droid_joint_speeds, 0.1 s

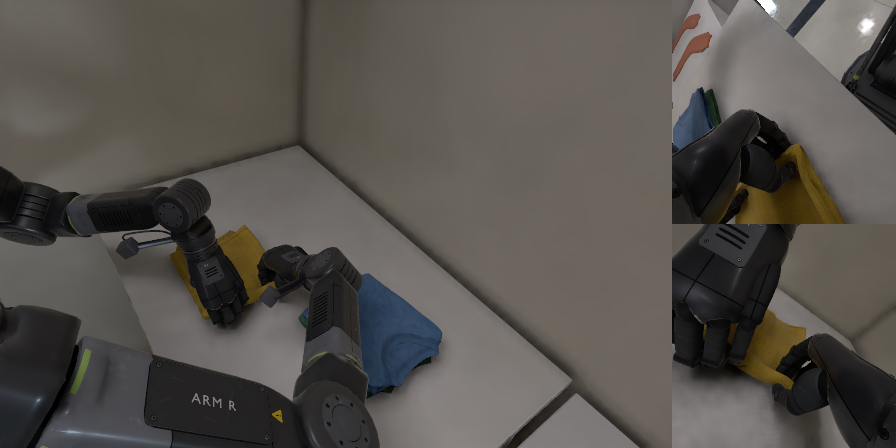R joints 47 31 -69 78 103 -45 -60, 449 -28 19, -3 29 -96, 17 95 28, 14, tips 16 35 123, 21 63 125, 4 66 125, -13 63 122, -28 64 109. L joints 26 14 -51 105 39 -89 -46, 338 1 19, 18 25 -95, 16 95 28, 17, tips 15 -33 123, 21 -64 124, 4 -66 125, -13 -63 121, -28 -64 109. Torso joints 340. Base. Camera 86 -498 682, 58 51 -64, 70 -71 8

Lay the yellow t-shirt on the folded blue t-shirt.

[-0.01, 0.04, -0.05, -0.01, 0.26, 0.10, -0.22, 0.92, 0.000, 0.000, 0.000, 0.000, 0.000, 0.000, 0.000, -0.009, -0.005, 0.000, 0.000, 0.000, -0.001, -0.010, 0.000, 0.05, -0.03, -0.07, 0.00, -0.09, -0.11, 0.06, 0.86, 0.000, 0.000, 0.000, 0.000, 0.000, 0.000, 0.000, 0.000, 0.000, 0.000, 0.010, 0.000, 0.000, 0.000, 0.000, -0.004, 0.000, 0.000, 0.00]
